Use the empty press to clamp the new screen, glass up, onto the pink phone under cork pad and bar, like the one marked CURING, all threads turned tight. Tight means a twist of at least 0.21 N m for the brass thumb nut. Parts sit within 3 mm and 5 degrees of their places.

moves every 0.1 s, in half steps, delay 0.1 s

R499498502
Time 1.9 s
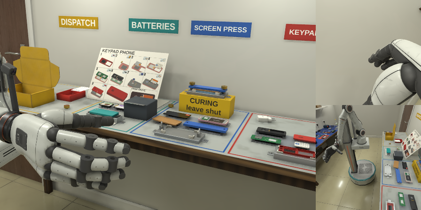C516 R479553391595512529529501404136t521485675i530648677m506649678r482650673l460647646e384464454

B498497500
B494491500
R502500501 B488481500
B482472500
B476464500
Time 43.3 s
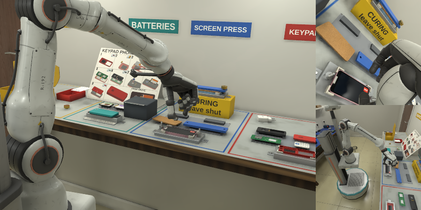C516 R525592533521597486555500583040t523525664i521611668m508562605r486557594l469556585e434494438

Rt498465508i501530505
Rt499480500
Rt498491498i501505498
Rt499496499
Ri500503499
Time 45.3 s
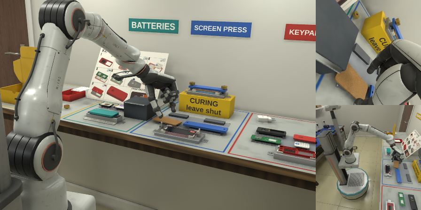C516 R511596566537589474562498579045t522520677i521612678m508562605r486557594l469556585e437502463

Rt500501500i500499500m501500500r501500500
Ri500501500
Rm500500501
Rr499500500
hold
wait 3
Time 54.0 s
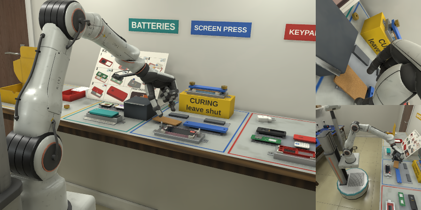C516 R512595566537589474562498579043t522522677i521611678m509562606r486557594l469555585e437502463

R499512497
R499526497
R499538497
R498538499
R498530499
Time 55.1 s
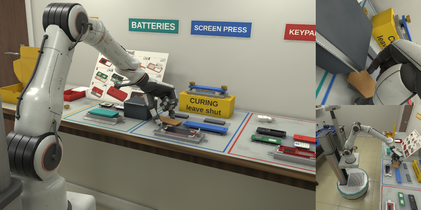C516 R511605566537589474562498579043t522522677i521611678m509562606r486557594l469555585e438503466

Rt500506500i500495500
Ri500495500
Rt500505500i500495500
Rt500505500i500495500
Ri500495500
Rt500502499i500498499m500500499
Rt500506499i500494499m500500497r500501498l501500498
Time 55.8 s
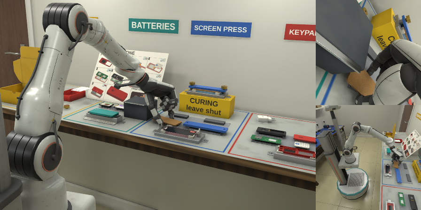C516 R511605566537589474562498579033t522528677i522605678m509562605r486557594l469555585e438503466

Rt500510498i501491498m500499495r500500496l501501496
Rm500500495r500500496
R501496498t500510499i501490499m500500495r500500496l501501496
R501482498m500500495r500500496l501501497
R500466496m500500496r500501496l501501497
R504448486t501510498m500500496r500501496l500501497
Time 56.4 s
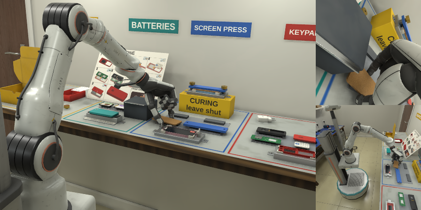C516 R512603566537589474562498579032t521529677i521604678m509561597r486557587l470557579e438503465

R510442469m500500496r500501496l500501497
R519456439500492500500m500500496r500501496l500501497
R525482414500482500500m500501496r500501496l500501497
R531496402500480500500
R530500403500482500500m500502498r499502498l500501498
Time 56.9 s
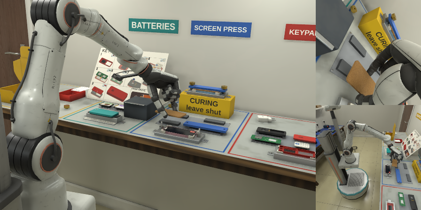C516 R516593552539589477555497584032t522530676i521604678m509562591r486559581l469559574e434496447

R528504407499484502500
R525510419499486502500
R518526445499492502500
R508538472
R502532489
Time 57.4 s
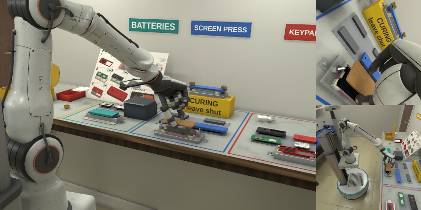C516 R523597532541589483544497590033t522530676i521604678m509564589r485560580l469560572e431494437

R500516496
R498506499
hold
hold
R501498498
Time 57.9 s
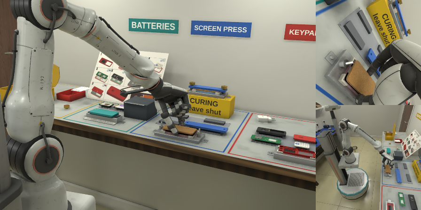C516 R523601531541589482544498590033t522530676i521604678m509564589r485560580l469560572e432494438

hold
R500500500
R500502500501500498500
R500504500
R499504497
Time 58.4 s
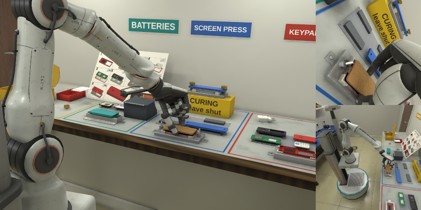C516 R523602531542589482544497590033t522530676i521604678m509564589r485560580l469560572e432494438

hold
R500500500
R500500500
hold
hold
hold
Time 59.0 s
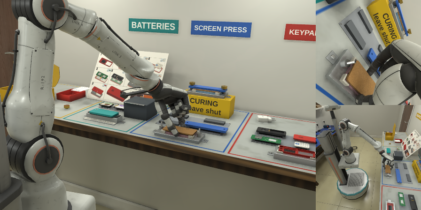C516 R523602531542589482544497590034t521529676i521605678m509564589r485560580l469560572e432494438

Rt500505499i500495499
Rt499500500i500499500
Rt500499500i500501500
Rt500499500i500502500
Rt500498500i500502500
Rt500497500i500503500
hold
Rt500498500m500498507r500499502l501497504
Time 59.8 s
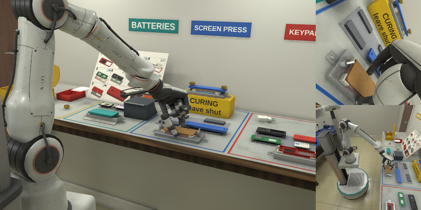C516 R523602531542589482544497590039t521526676i521608678m509564589r485560580l469560572e432494438

Rm500499508r500498509l500498504
Rt500499500m500500508r500499507l500499506
R498490499m500500509r500499504l501499503
R498478499r500500503l502497505
R508464505m500499505r500500503l502498505
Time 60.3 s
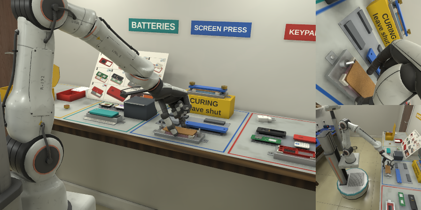C516 R523600531542589482544497590039t521525676i521609678m509562603r486558588l469556579e432494437

R526454514m500500502r500500503l501499505
R548464528r500500503
R568486543498500499500m500500501
R576504548r500499502
R577508546
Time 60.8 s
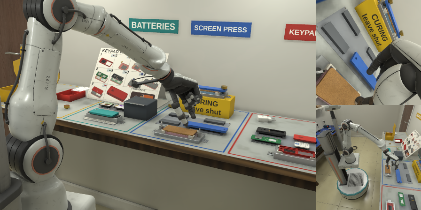C516 R537594540541589481544499590039t521524676i521609678m509562605r486558593l470555584e440497446

R569504541
R554504534
R536502522
R521500511
R510498504
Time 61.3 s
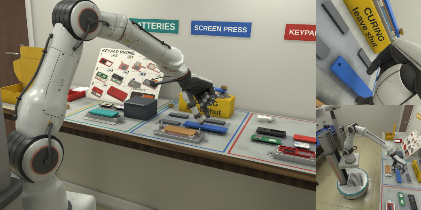C516 R550596548541589481544499590039t521524676i521609678m509562605r486557593l470555584e449502456

hold
hold
hold
hold
hold
R498510499t500502500i500498500
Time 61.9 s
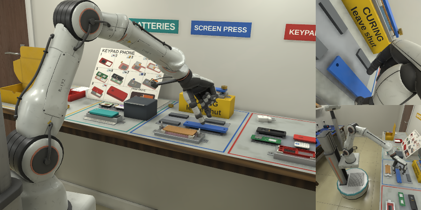C516 R551596548542589481544498590039t521524676i521609678m509562605r486557593l470555584e449502456

R498522499t501507499i501493499m500500499r500500499l500501499
R498532499t500503500i500497500m500500501r500500501l500500501
R498532499t500505500i500495500m500500499r500501500l501500500
R498528499t500499501i500501501m500500501r500500501l500500501
R499516497t500499500
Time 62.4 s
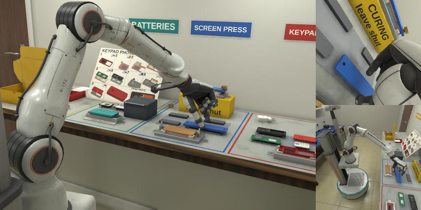C516 R551603549542589481544498590031t522530676i522604678m509562605r486557594l470555585e451503458

R499506497i500501500
hold
hold
hold
Rt500505500i500495500
hold
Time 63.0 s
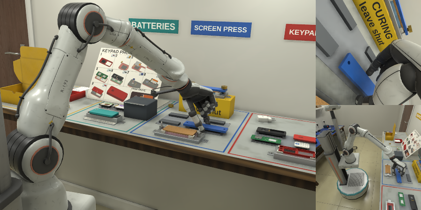C516 R551605549542589481544498590032t522529676i522604678m509561606r486557594l469555585e451503458

Ri500495500
Rt500503501i500494500
Rt499503501
Rt499504500i499494500
Rt500506500i499500500
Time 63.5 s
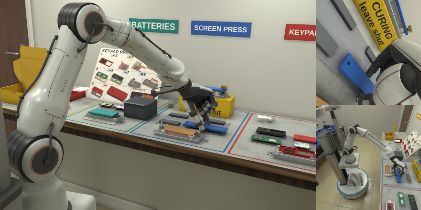C516 R551604549542589482544498590023t521535677i522597679m509561606r486557594l469555585e451503458

Rt500502499i499498499
Rt501507498i501492498m500500498r500500499l501500499
Rt501511497i502486497m500499495r500500496l501501496
Rt501516497i502483496
R498496499m500500495r500500496l501501496
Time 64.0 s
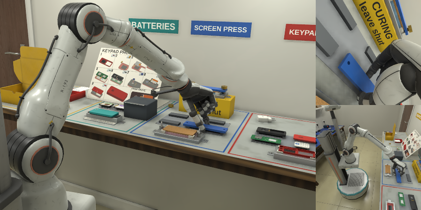C516 R551605549542589481544498590020t521537676i522595678m509561602r486557591l470556582e451503458

R498488499m500500495r500500496l501501496
R498472499r500500496
R493450496m500500496r500501496l500501497
R481432488m500500496r500501496l500501497
R459438474
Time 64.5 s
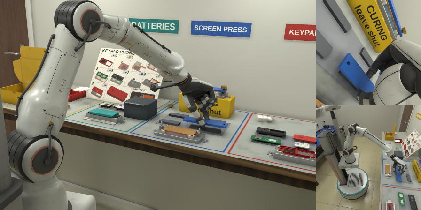C516 R549595548542589482544498590020t521537677i521595678m509561595r486558585l470558576e448501454

R432464457m500500496r500501496l500501497
R415488447
R411496442m500501497l500501497
R421502448t500515496m500502498r499502498
R438512459
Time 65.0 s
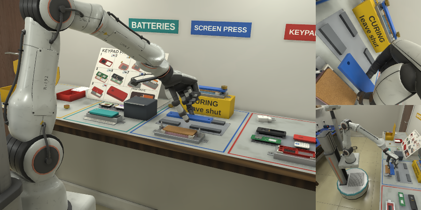C516 R529591535543588483544496590020t521537677i521595678m509562590r486559580l469559572e432494438

R459516474
R480516487
R495512497
hold
hold
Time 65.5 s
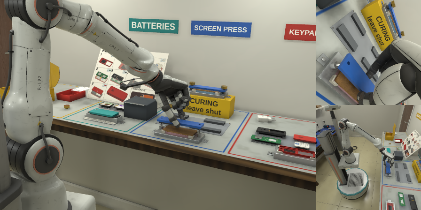C516 R523594531542589482544497590020t521537677i521595678m509563589r486560580l469559572e430494435

hold
hold
R498502499499498502500
R500506500
hold
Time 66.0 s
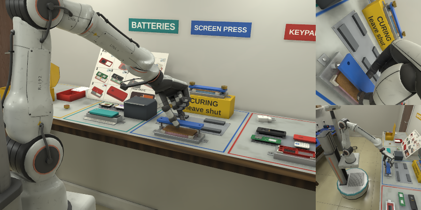C516 R523595531542589481543498590020t521537677i521595678m509563589r486560580l469559572e431494436

R501502498
R500500500
R499502502
hold
R496500500
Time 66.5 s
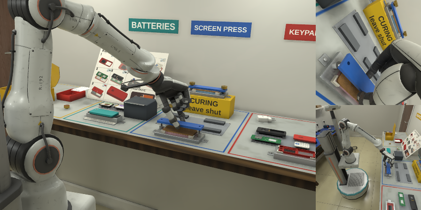C516 R523596532542589481543499590020t521537677i521595678m509563589r486560580l469559572e431494436

R495498497
R498498496
R499500497
R500500496
R502500497
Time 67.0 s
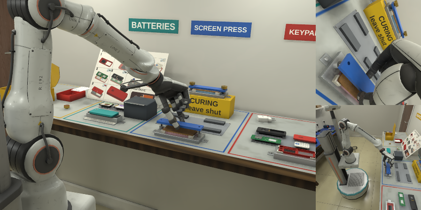C516 R523596531542589481543498590020t521537676i521595678m509563589r486560580l469559572e431494436

R503500499
R500502500
R497504501
R497506501
R498508499
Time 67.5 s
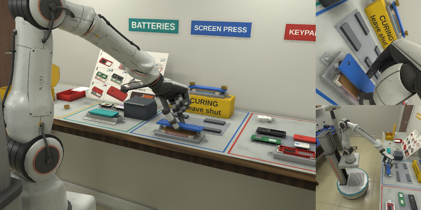C516 R523598532542589481543499590020t521537676i521595678m509563589r486560580l469559572e431494437

R499508497
R499506497
hold
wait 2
R500500500t500508498i501492498
Rt500499500i500499500
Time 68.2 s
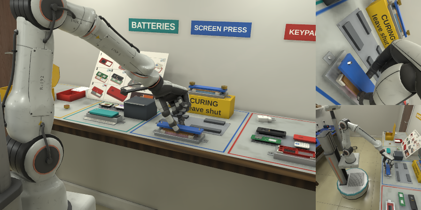C516 R523600531542589481543498590020t521537676i521595678m509563589r486560580l469559572e432494437

Ri500501500
Rt500499500i500502500
Rt500499500i500502500
R498498499t500498500i500503500
Rt500496500i500504500m500499506r500500504l501498504
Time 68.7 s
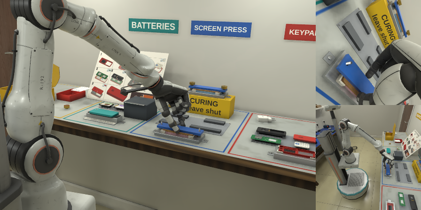C516 R523600532542589481543498590025t520534677i521598678m509563589r486560580l469559572e432494437

Rt501497500m500499508r500498505l500498504
Rm500500508r501496506l501497508
Rt501500500m499500509r500498508l500499505
R499490497m499500503
R501474498m500500503r500501505l500500502
